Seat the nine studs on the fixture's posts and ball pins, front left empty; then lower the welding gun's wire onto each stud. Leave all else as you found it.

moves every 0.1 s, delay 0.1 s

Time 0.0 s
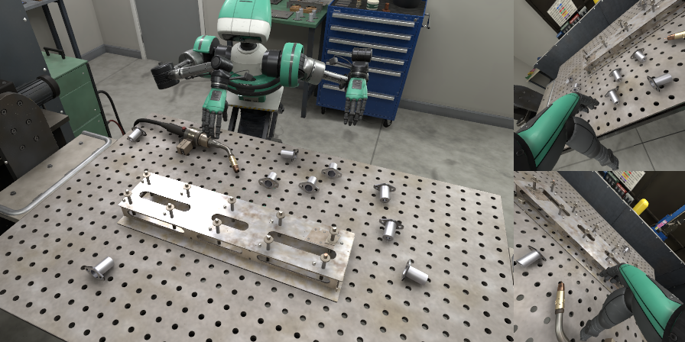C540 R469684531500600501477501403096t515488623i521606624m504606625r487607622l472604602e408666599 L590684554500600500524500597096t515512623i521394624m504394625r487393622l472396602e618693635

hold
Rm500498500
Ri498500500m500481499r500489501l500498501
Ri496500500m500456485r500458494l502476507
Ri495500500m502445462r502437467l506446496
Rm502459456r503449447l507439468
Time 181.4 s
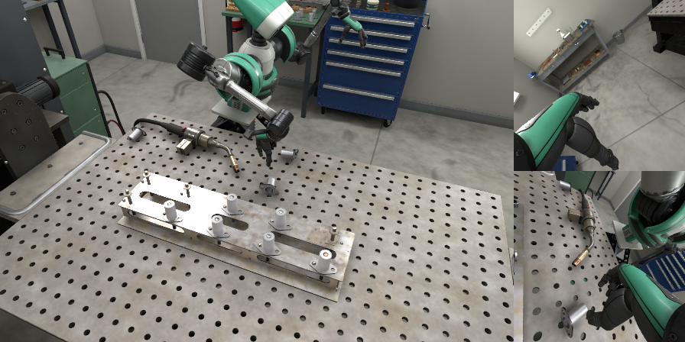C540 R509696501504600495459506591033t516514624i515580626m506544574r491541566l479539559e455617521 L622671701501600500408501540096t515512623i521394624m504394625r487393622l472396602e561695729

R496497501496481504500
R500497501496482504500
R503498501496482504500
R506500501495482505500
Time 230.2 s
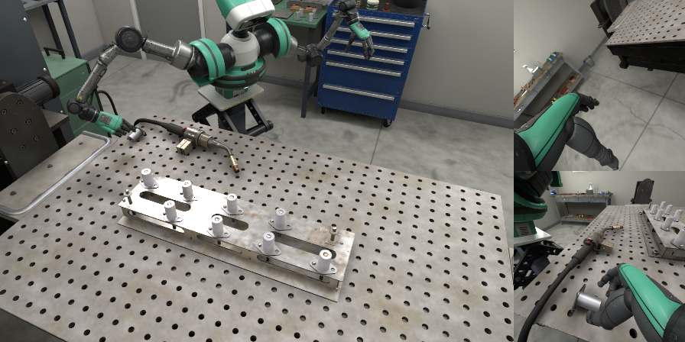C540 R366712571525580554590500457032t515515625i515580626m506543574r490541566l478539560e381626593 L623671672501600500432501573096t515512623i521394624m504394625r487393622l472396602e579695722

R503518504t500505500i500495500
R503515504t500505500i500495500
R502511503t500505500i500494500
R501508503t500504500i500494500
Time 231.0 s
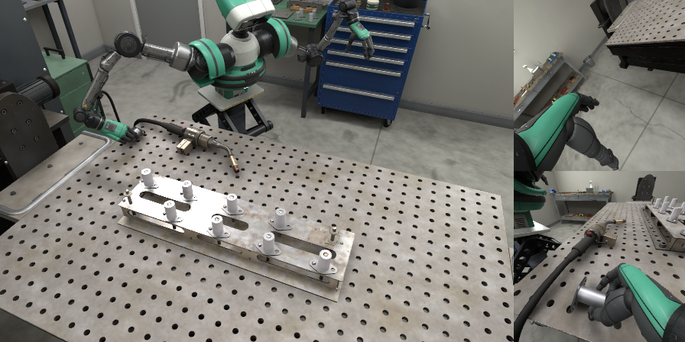C540 R368722574525580554590500457018t515523625i515569626m507543574r490541566l478539560e379630593 L623671672501600500432501573096t515512623i521394624m504394625r487393622l472396602e579695722

Rt500506499i501491498
R500500500500499500500t501515496i503479494m500500497r500500498l501501498
Rt502524491i505470489r500500497
R500499499t502527490i505471489m500500497l501501497
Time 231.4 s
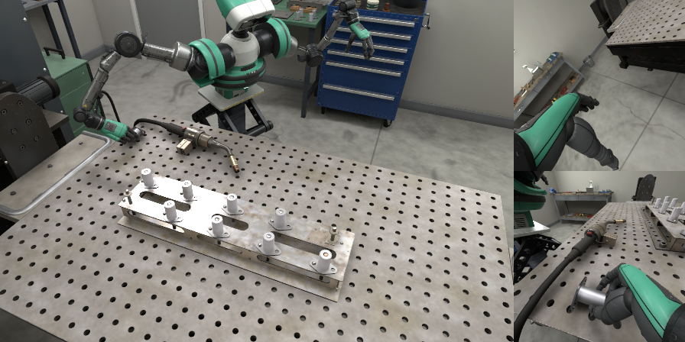C540 R368722574525580554591500458015t515526625i515567625m507543573r490541565l478539559e379630592 L623671672501600500432501573096t515512623i521394624m504394625r487393622l472396602e579695722

R499498499t502528490i503472489m500500497r500500497
R500495495496497499500t504527490m500500497r500500497l501500498
R501493491491494499500t508524491i491477489m500500497l500500498
R502492486487491498500t505516495i491486494m500500497r500500497l500500498
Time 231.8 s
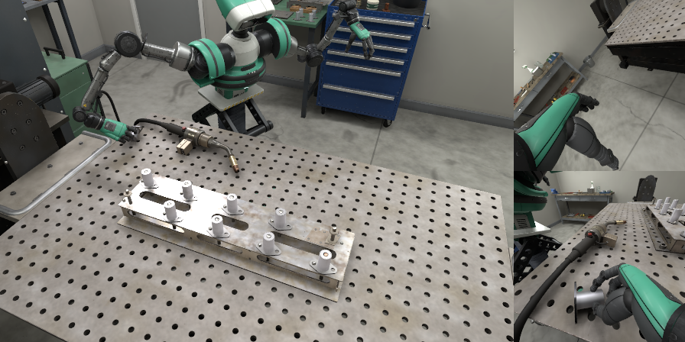C540 R368720573525581553591499459001t512534622i528557624m507544569r490541562l479540556e380630593 L623671672501600500432501573096t515512623i521394624m504394625r487393622l472396602e579695722

R502493484485490497500t501505499i493496498m500500497l500500498
R501490482484489497500t502506499i497494498r500501498l500501498
R501490483484489497500t502491504i496510504m500500508r500500507l500499506
R501491483484489497500t502496504i498507504
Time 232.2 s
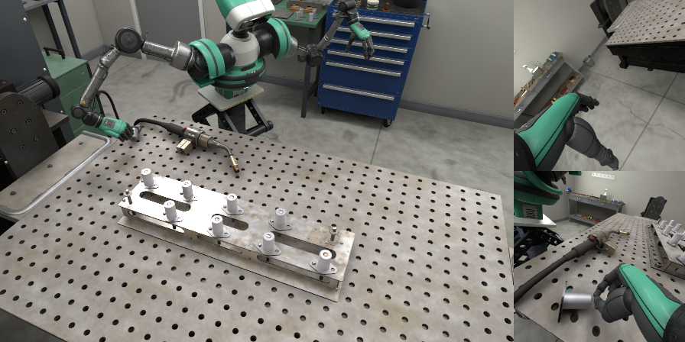C540 R368717566521590539596489473000t513542620i518551621m507544565r490541559l479540553e380628596 L623671672501600500432501573096t515512623i521394624m504394625r487393622l472396602e579695722

R501492482484490497500i499504503
R501493482483490497500t501502501i500498501
R501493483483489497500t500504500i500496500
R501494484484489497500t500504500i500495500
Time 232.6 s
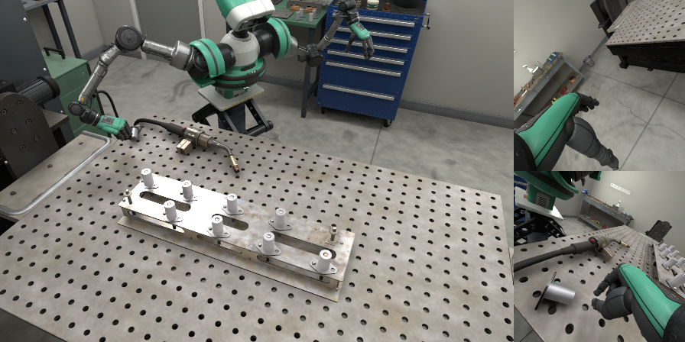C540 R369714558520596520598482492000t515537624i516556626m507544574r490541566l478539560e379628598 L623671672501600500432501573096t515512623i521394624m504394625r487393622l472396602e579695722

R501496484484489497500t500504501i501495500e495508507
R501497484484489497500t500503500
R500497485484489497500t501511496i502487495m500500499r500500499l501500499
R500498485484489497500t502514494i503484494m500500497r500500497l501500497
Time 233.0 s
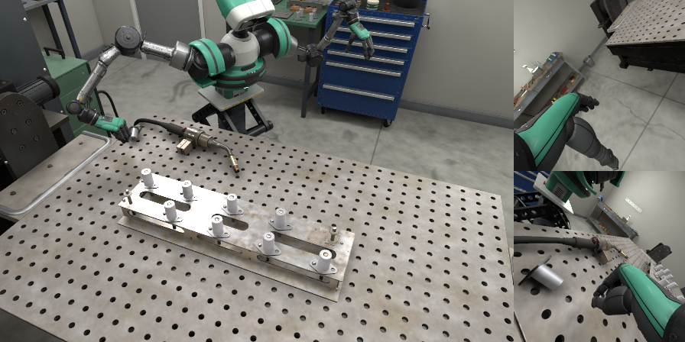C540 R369712551522598501597478512000t515540625i517553626m507544574r490541566l478539560e377631601 L623671672501600500432501573096t515512623i521394624m504394625r487393622l472396602e579695722

R501498485484489498500t501504498i501494498
R501498484484489498500m500500497r500500497l501500497
R500498484483489497500m500500497r500500497l500500497
R500500484483489497500i500496499m500500497l500501498
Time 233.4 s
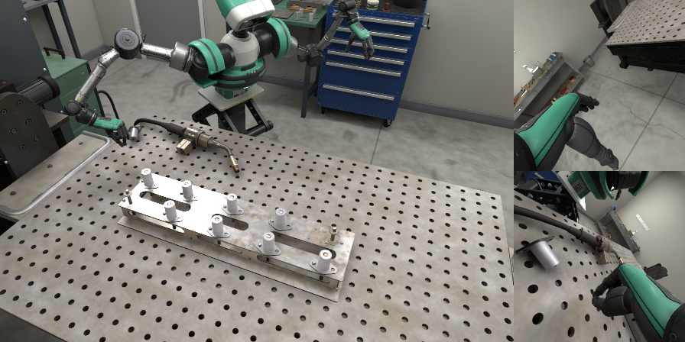C540 R369711544526595483593480532000t515540624i518551626m507544571r490541563l479539557e376635601 L623671672501600500432501573096t515512623i521394624m504394625r487393622l472396602e579695722

R500502484484489497500r500501498
R500503483484489497500t500504499
R500503483484489497500
R500504483484490498500
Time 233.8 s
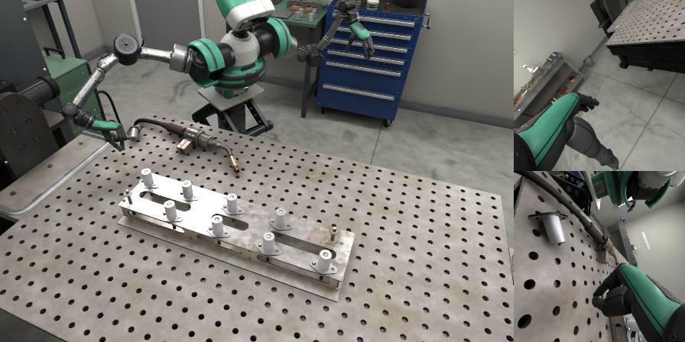C540 R370712536535587466585486550000t515540624i517551626m507544568r490541560l479540555e374640600 L623671672501600500432501573096t515512623i521394624m504394625r487393622l472396602e579695722

R500505485486491498500
R500506488488492498500t501504498
R500507490490493499500
R500507492492495499500
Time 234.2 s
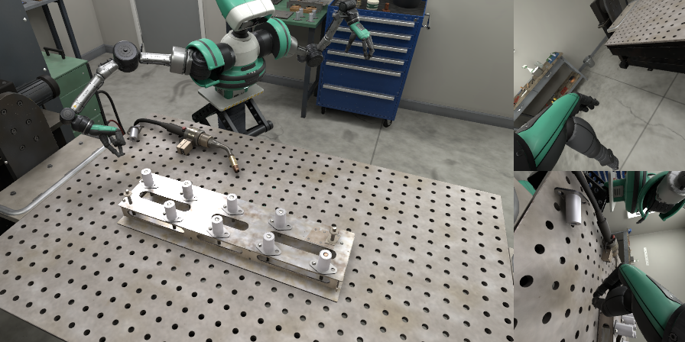C540 R370713530543578454577495563000t514540624i517551626m507544568r490541560l479540555e373646597 L623671672501600500432501573096t515512623i521394624m504394625r487393622l472396602e579695722

R500506494495496499500i501497499
R500504497497498500500t500496500i500505501m500500501r500500501l500500501
R500502498t500483501i498520502m500500504r500499503l500500502
Rt500474501i498527501m500500506r500499505
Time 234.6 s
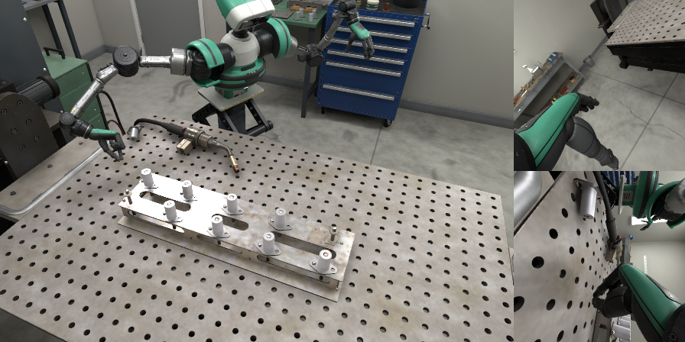C540 R370716527546573450573500568000t515539624i517552626m507544568r490541561l479540555e373649595 L623671672501600500432501573096t515512623i521394624m504394625r487393622l472396602e579695722

R500500500t500478500i498523499l500500502
Rl500500502
Rr500500501
Rt500499500
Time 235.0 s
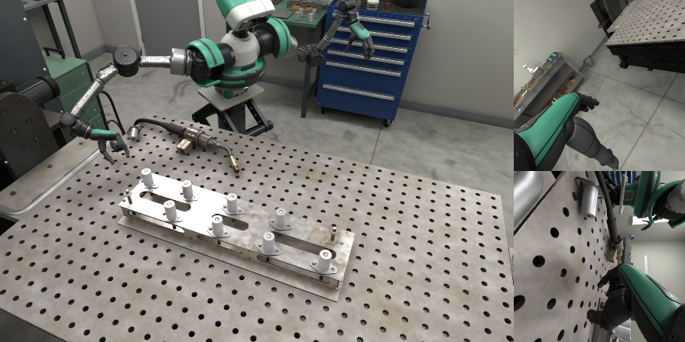C540 R370716527546573450573500568032t515515624i515579626m507544574r490540565l478540558e373649595 L623671672501600500432501573096t515512623i521394624m504394625r487393622l472396602e579695722

R500499500501500500500l500500501
R500498500504500503500
R500496500507500506500t500501500i500499499
R501495499510499510500i500499500l501499501
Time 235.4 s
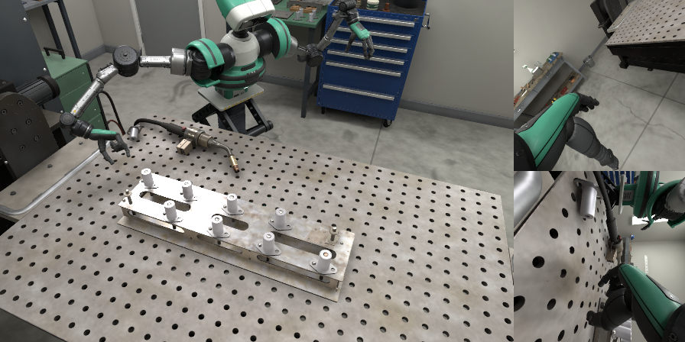C540 R370716527545575451573500568034t515513624i515580626m507544574r490540566l478540559e373648595 L623671672501600500432501573096t515512623i521394624m504394625r487393622l472396602e579695722

R501494499512499512500
R501494499513499513500
R500493499513499512500
R501493499513499512500e507492487
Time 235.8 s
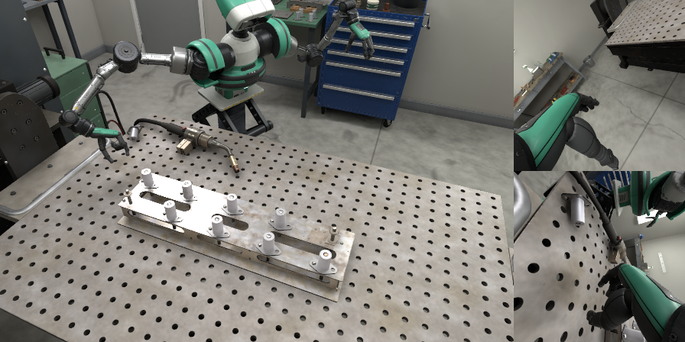C540 R370714527533588465573500569033t515514624i515579626m507544574r490540566l479539560e376642591 L623671672501600500432501573096t515512623i521394624m504394625r487393622l472396602e579695722

R501494499513499512500e507494487
R501495499512499511500
R501496499509499509500
R500498500505500505500
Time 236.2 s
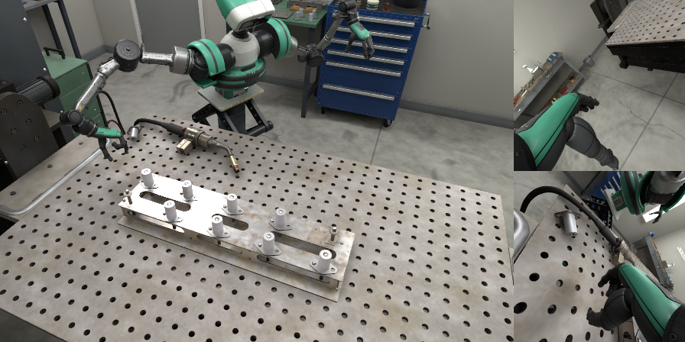C540 R369712527516597484571499570032t515514624i515579626m507544574r490540566l479539560e379639584 L623671672501600500432501573096t515512623i521394624m504394625r487393622l472396602e579695722

R500499500502500502500
hold
R500500500
R500498500
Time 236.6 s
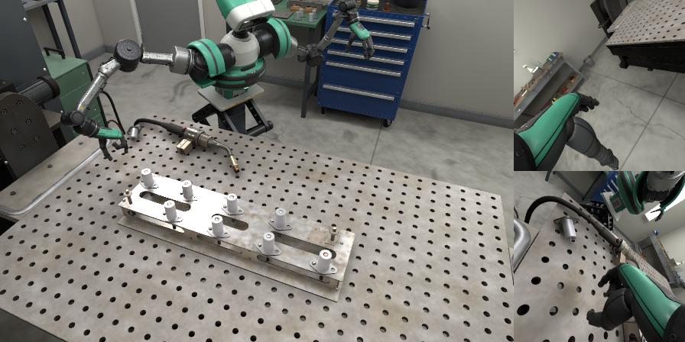C540 R369711527513598487571500570032t515514624i515579626m507544574r490540566l479539560e379638584 L623671672501600500432501573096t515512623i521394624m504394625r487393622l472396602e579695722

R499491501
R498483501
R498477502
R497475503500499501500
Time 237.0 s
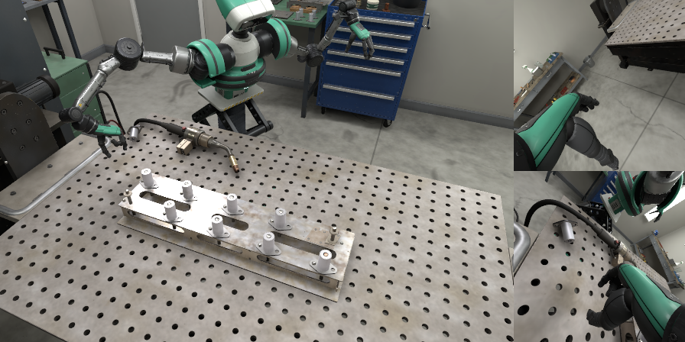C540 R369707528513598487571500570032t515514624i515579626m507544574r490540566l479539560e380637585 L623671672501600500432501573096t515512623i521394624m504394625r487393622l472396602e579695722

R494480506502496505500
R490489509503494508500
R487498511504491511500
R486503512504490513500
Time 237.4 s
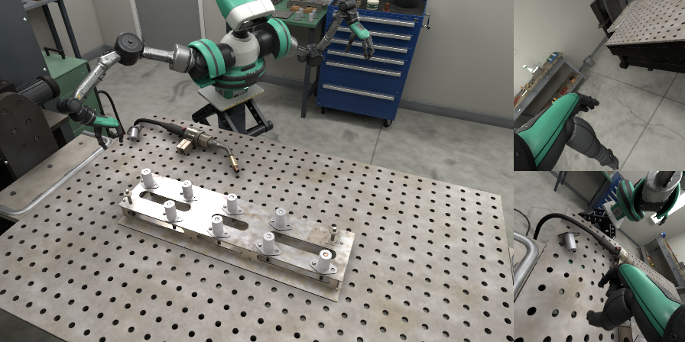C540 R366700531506599490567503574032t515514624i515579626m507544574r490540566l479539560e381633586 L623671672501600500432501573096t515512623i521394624m504394625r487393622l472396602e579695722

R487504516506489514500
R488502520507489514500
R491498524508490513500
R494494528510491512500e505484511
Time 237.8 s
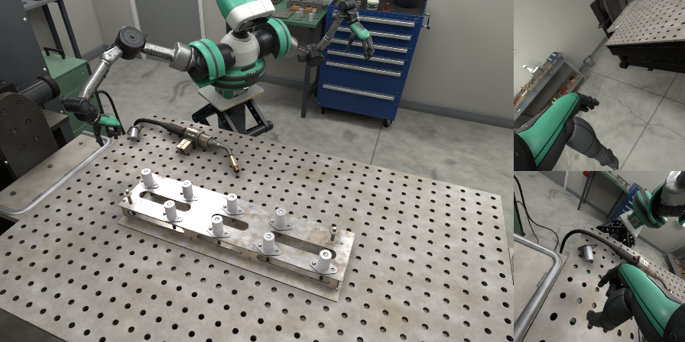C540 R360702538488599498553508584032t515514624i515579626m507544574r490540566l479539560e383628587 L623671672501600500432501573096t515512623i521394624m504394625r487393622l472396602e579695722

R496493531511491511500
R496495531511492511500
R496504526509494509500
R495513519507495506500
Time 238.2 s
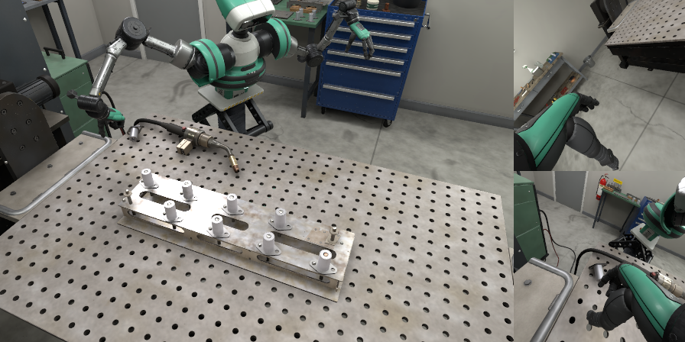C540 R357699551471595510542503591032t515514624i515579626m507544574r490540566l479539560e385621592 L623671672501600500432501573096t515512623i521394624m504394625r487393622l472396602e579695722

R495521511
R496523505502499501500
R498516501
R499506500
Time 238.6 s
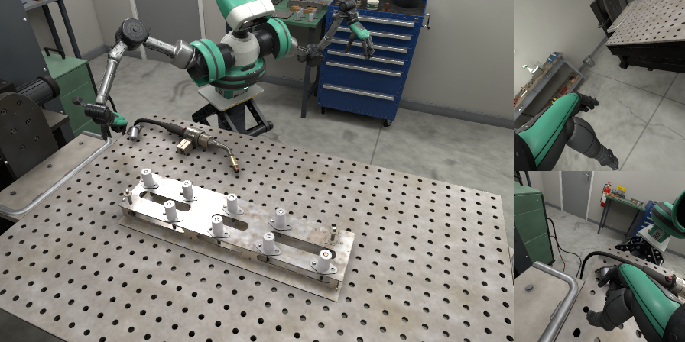C540 R355708555467593514538500592032t515514624i515579626m507544574r490540566l479539560e385621591 L623671672501600500432501573096t515512623i521394624m504394625r487393622l472396602e579695722

hold
hold
R502491499
R503482498
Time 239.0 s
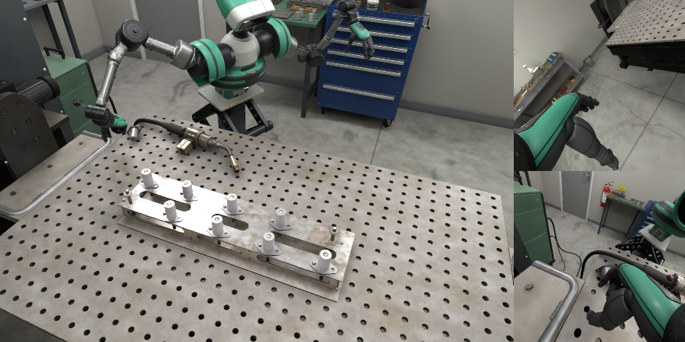C540 R355708555467593514538500592032t515514624i515579626m507544574r490540566l479539560e385622590 L623671672501600500432501573096t515512623i521394624m504394625r487393622l472396602e579695722

R505475498500501500500
R506474499500503501500
R506481499500508503500
R507491498501512505500
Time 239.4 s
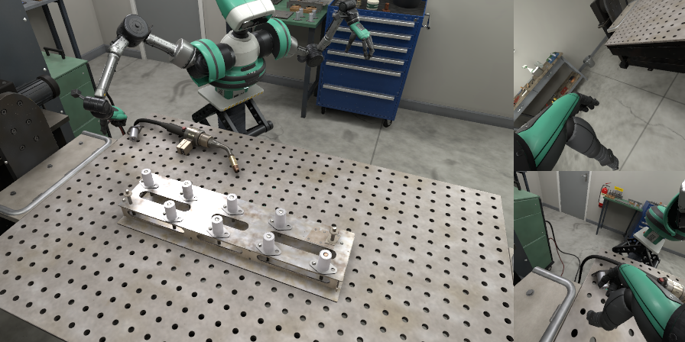C540 R357698554467593514541501591032t515514624i515579626m507544574r490540566l479539560e387618592 L623671672501600500432501573096t515512623i521394624m504394625r487393622l472396602e579695722

R508500498501516507500e499504493
R508505498501517507500
R508507498501518507500
R507506498501519508500
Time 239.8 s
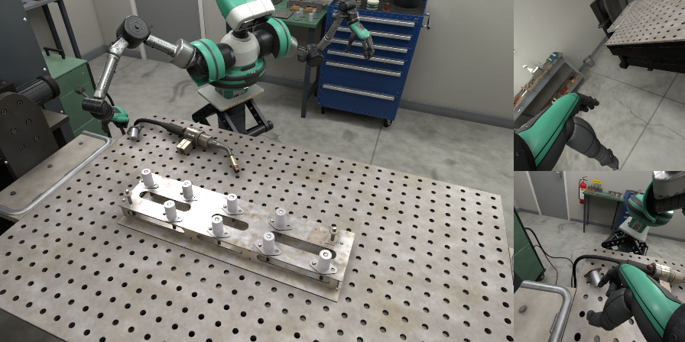C540 R360698554462590524560504580032t515514624i515579626m507544574r490540566l479539560e387619590 L623671672501600500432501573096t515512623i521394624m504394625r487393622l472396602e579695722

R508506498501518508500
R507506499501518507500
R508506499501518507500
R507505500501518507500
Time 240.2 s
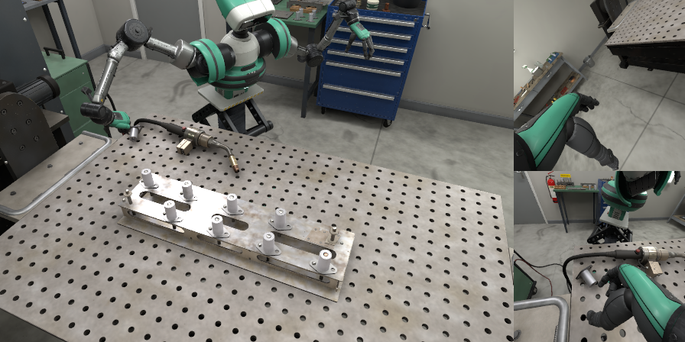C540 R363701554461585536578510562032t515514624i515579626m507544574r490540566l479539560e388620586 L623671672501600500432501573096t515512623i521394624m504394625r487393622l472396602e579695722

R507503503503518505500
R506502507505518502500
R506500512506517499500
R505498516507517497500
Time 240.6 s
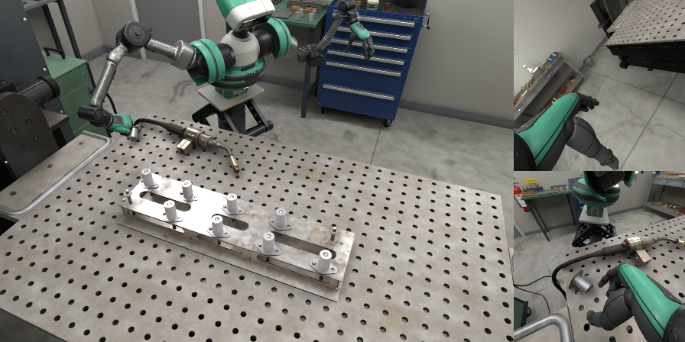C540 R367702556467580550591512541032t515514624i515579626m507544574r490540566l479539560e388621584 L623671672501600500432501573096t515512623i521394624m504394625r487393622l472396602e579695722

R505496519508517495500
R504499519509517495500
R503507518507514496500
R502516517505510497500
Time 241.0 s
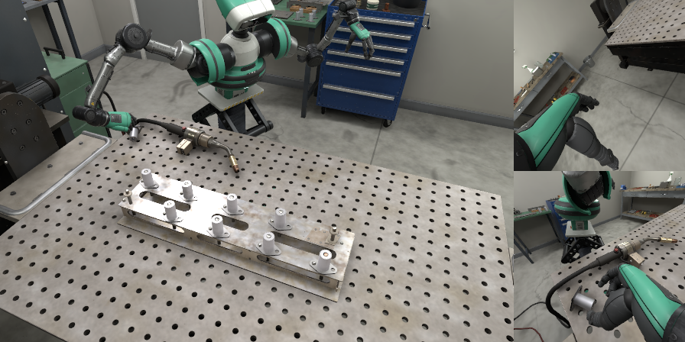C540 R369701564485575564598503519032t515514624i515579626m507544574r490540566l479539560e387622585 L623671672501600500432501573096t515512623i521394624m504394625r487393622l472396602e579695722

R501523514503505498500e494510500
R500524510e494511499
R499516505
hold
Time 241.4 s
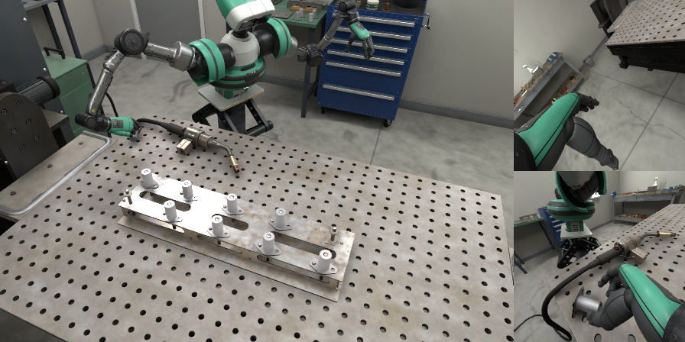C540 R370710569492573568599500512032t515514624i515579626m507544574r490540566l479539560e385626584 L623671672501600500432501573096t515512623i521394624m504394625r487393622l472396602e579695722

R500500500
hold
R500500501
R499505502
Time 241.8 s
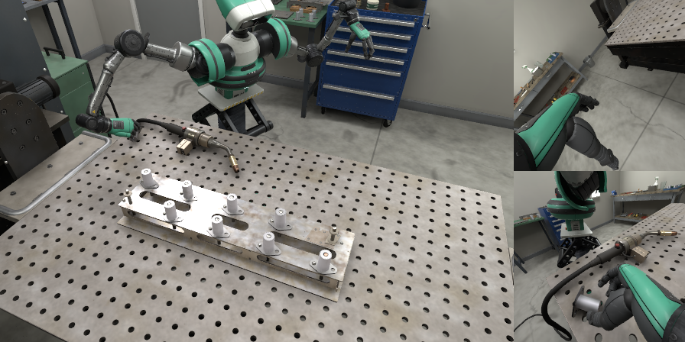C540 R370710569491573568599500512032t515514624i515579626m507544574r490540566l479539560e384627584 L623671672501600500432501573096t515512623i521394624m504394625r487393622l472396602e579695722

R499511504499500500500
R499516506
R498519508t500503500i500497500
R498517507t500505500i500495500
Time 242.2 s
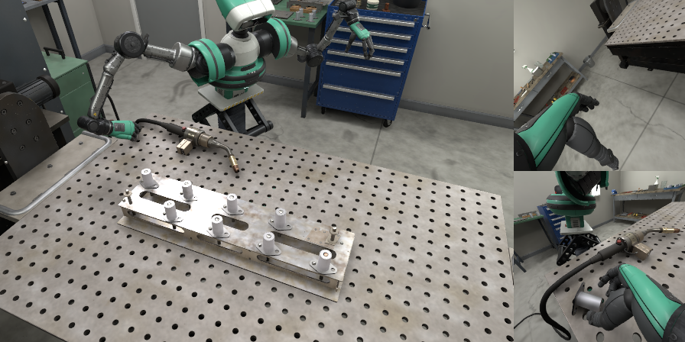C540 R369715571491574567599500512032t515514624i515579626m507544574r490540566l479539560e384628584 L623671672501600500432501573096t515512623i521394624m504394625r487393622l472396602e579695722

R499514506499500500500i500494500
R499510504t500504500i500494500
R500508503t500504500i500494500
R500504502i500494500
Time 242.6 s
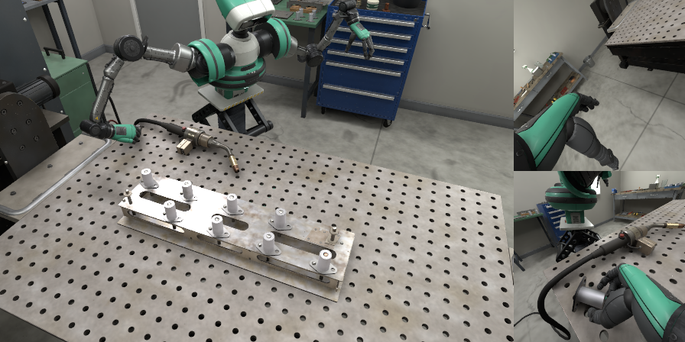C540 R369721573492574567599500512024t515519624i515572626m507544574r490540566l479539560e383631582 L623671672501600500432501573096t515512623i521394624m504394625r487393622l472396602e579695722

R500502501t500504500i500493499
Rt500504500i500499499
Rt500504500i500501500
Rt501500500i500499500
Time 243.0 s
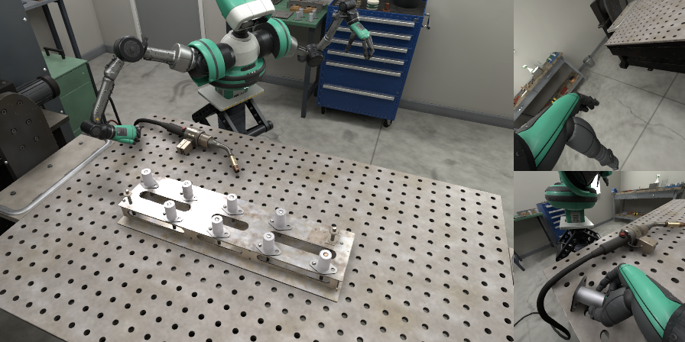C540 R369722574491574567599500512017t515524624i515568625m507544574r490540566l479539560e383631582 L623671672501600500432501573096t515512623i521394624m504394625r487393622l472396602e579695722

R500499500500500499500t501510498i502487498m500500499r500500499l500501498
Rt502518495i503479494m500500497r500500497l500500497
R499498500t501515496i502485495l501500497
R500497499500499499500t501517495i502484495m500500497r500500497l501500497
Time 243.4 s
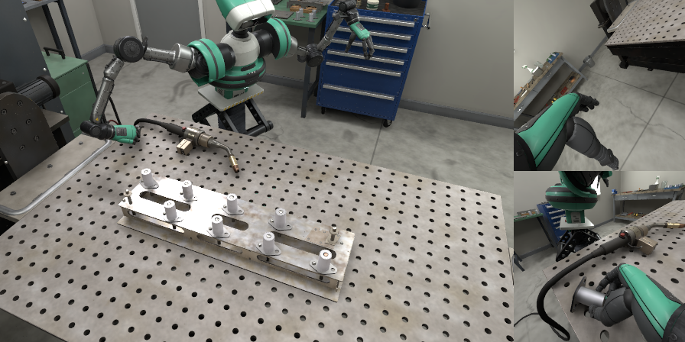C540 R369722574492574567599500512014t515525624i516565625m507544572r490540564l479539558e383631582 L623671672501600500432501573096t515512623i521394624m504394625r487393622l472396602e579695722

R502494496497497498500t501518495m500500497r500500497
R506491491494495497500i502483495m500500497l500500498
R509487487490493496500m500500497r500500497l500500498
R511485484488491495500t503519495i503480494m500500497l500500498
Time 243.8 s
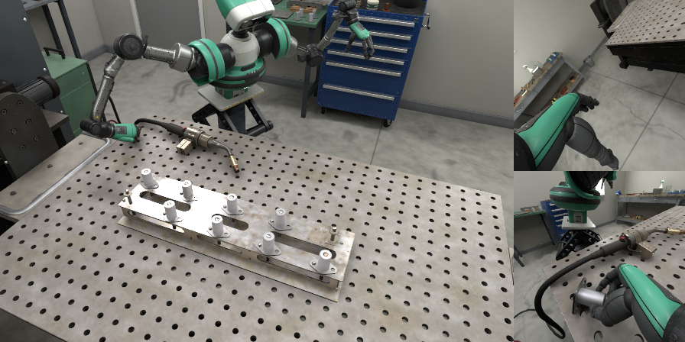C540 R370719571491578562598497517014t514526624i515565625m507544569r491540561l479539555e383630583 L623671672501600500432501573096t515512623i521394624m504394625r487393622l472396602e579695722

R512485483487490494500t503522494i504478492m500500497r500501497l500501498e499490516
R513487482487490494500t504525492i505475490m500500497l500501498
R513488481486490493500t504528491i505473489m500500497
R513488480486490493500m500501498r499501499l500501499
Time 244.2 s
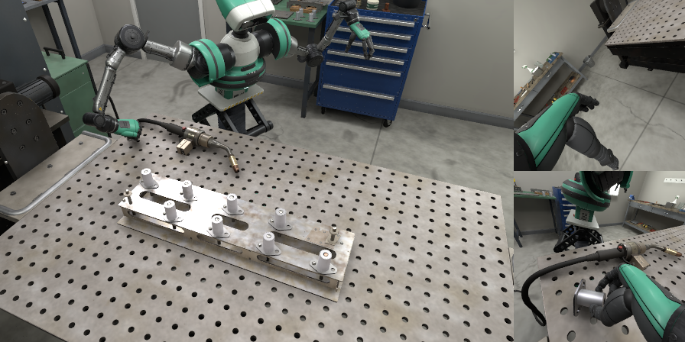C540 R375714563490589545595495532000t516536621i519553622m507544565r491541558l479540552e383625589 L623671672501600500432501573096t515512623i521394624m504394625r487393622l472396602e579695722

R513490481486490493500t501514495i501488495m500501498r499501499l500501499
R512492481486489493500t499491504i498512505m499499511r500499509l500498508
R511493482486489493500t499494504i498508505r500499509
R511495483486489493500t499497503i497506504
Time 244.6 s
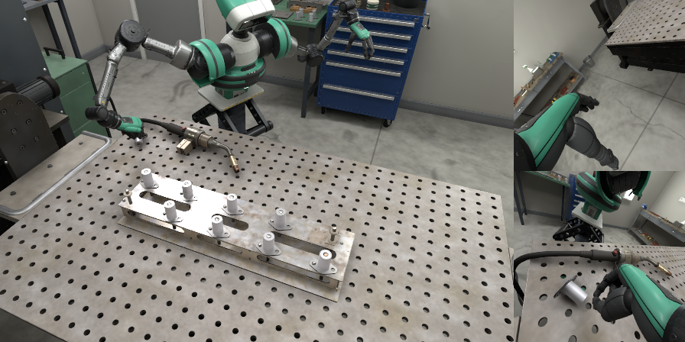C540 R380711554494597524588494547000t515538622i518554623m506543569r490540562l479539556e383623594 L623671672501600500432501573096t515512623i521394624m504394625r487393622l472396602e579695722

R511497483486490494500t500503501i499499501
R511497483486490494500t500506500i500495500
R510497484486489493500t501506500i501494500
R510497484486489493500t500505500i501495500
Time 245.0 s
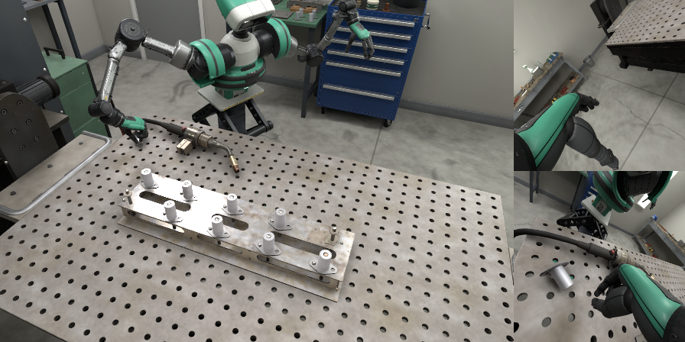C540 R385709547500600504579497561000t515539625i516555626m506543574r490540566l478539560e382624597 L623671672501600500432501573096t515512623i521394624m504394625r487393622l472396602e579695722

R510498484486490493500t501510497i502489496m500500499r500500499l501501499
R510500483486490494500t502521491i504478490m500500497r500500497l501500497e493510507
R511502483486489494500t502520492i503481492l501500497
R511504482486489493500t501507498i501496499m500500497r500500497l500500497
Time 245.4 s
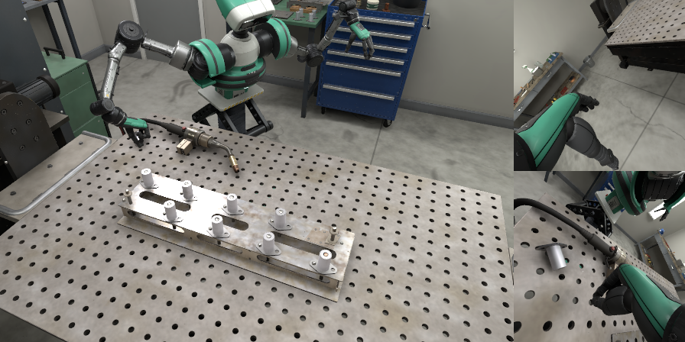C540 R389709539510598485569504572000t514541624i517550625m506543572r490540564l479539558e380627600 L623671672501600500432501573096t515512623i521394624m504394625r487393622l472396602e579695722

R511506482485489493500m500500497r500500497l501500497
R510506482486490494500t501504499i500496499m500500497r500500497
R509506483487491494500t501505498i501496498m500500497r500501498l500501499
R508506485489492495500t501505498i501497499
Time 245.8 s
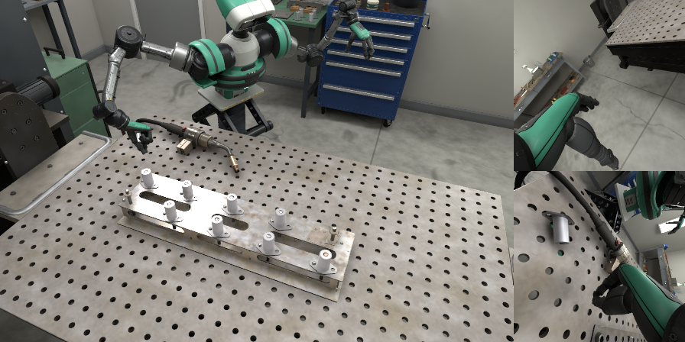C540 R394711531522592468558513580000t514541625i517552626m506543569r490540560l479539555e377631600 L623671672501600500432501573096t515512623i521394624m504394625r487393622l472396602e579695722

R507507489491493496500t500504498i500498499m500501500r500501501
R505507491493495497500t500502499i499502500m500500503r500500503l500500502
R504506494494496498500m500500504r500500504l500499503
R503505495496497498500i500502500r500500502l500500502
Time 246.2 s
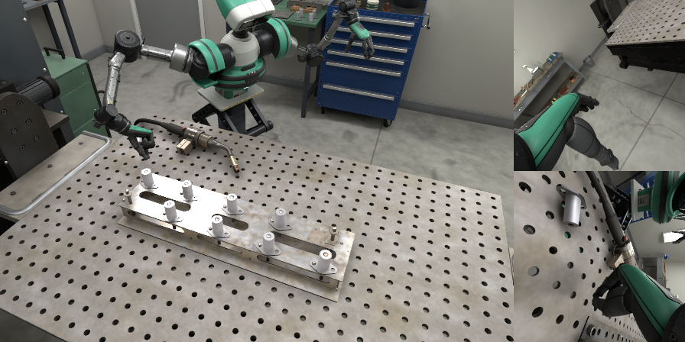C540 R397714526531586460552520583000t514539625i517550625m506543570r490541562l479540556e376635599 L623671672501600500432501573096t515512623i521394624m504394625r487393622l472396602e579695722

Rt500496500i499509502m500500502r500500502l500500502
R500502499t500483501i498522503m500500502
Rt500475500i498530501m500500503r500500502l500500502
Rt501478499i499523499
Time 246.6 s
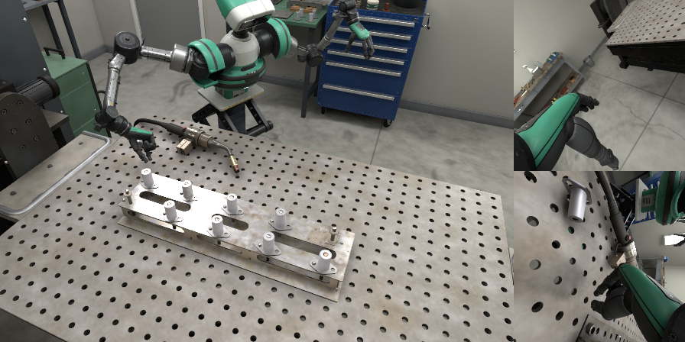C540 R398715525533585458551522583008t514529625i516561628m506543573r490541564l478539558e375637599 L623671672501600500432501573096t515512623i521394624m504394625r487393622l472396602e579695722

Rt501488499i500514498r500499501
Ri500505498
Rt500499500
hold
